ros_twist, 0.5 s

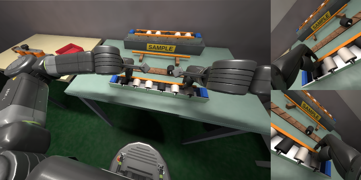R 473 -130 45, 11 1 -99, 99 0 11, 0, tips 15 35 124, 16 55 126, 7 45 62, -10 43 56, -22 42 51. L 470 135 49, 11 1 -99, -99 0 -11, 0, tips 15 -37 124, 16 -57 125, 6 -45 63, -10 -43 56, -22 -41 51. Base. Camera 162 19 388, 55 17 -82, 23 -97 -4

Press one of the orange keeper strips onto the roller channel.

right_twist: {linear: {x: -0.001, y: -0.001, z: -0.010}, angular: {x: 0.00, y: 0.00, z: 0.00}}
right_gripper: {position: 0.000}
right_thumb: {thumb_x: 0.000, thumb_y: 0.000, thumb_z: 0.000}
right_index: {index_x: 0.000, index_y: 0.000, index_z: 0.000}
right_middle: {middle_x: 0.000, middle_y: 0.000, middle_z: 0.000}
right_ring: {ring_x: 0.000, ring_y: 0.000, ring_z: 0.000}
right_little: {little_x: 0.000, little_y: 0.000, little_z: 0.000}
left_twist: {linear: {x: 0.000, y: 0.000, z: -0.011}, angular: {x: 0.00, y: 0.00, z: 0.00}}
left_gripper: {position: 0.000}
left_thumb: {thumb_x: 0.000, thumb_y: 0.000, thumb_z: 0.000}
left_index: {index_x: 0.000, index_y: 0.000, index_z: 0.000}
left_middle: {middle_x: 0.000, middle_y: 0.000, middle_z: 0.000}
left_ring: {ring_x: 0.000, ring_y: 0.000, ring_z: 0.000}
left_little: {little_x: 0.000, little_y: 0.000, little_z: 0.000}
cmd_vel: {linear: {x: 0.000, y: 0.000}, angular: {z: 0.000}}
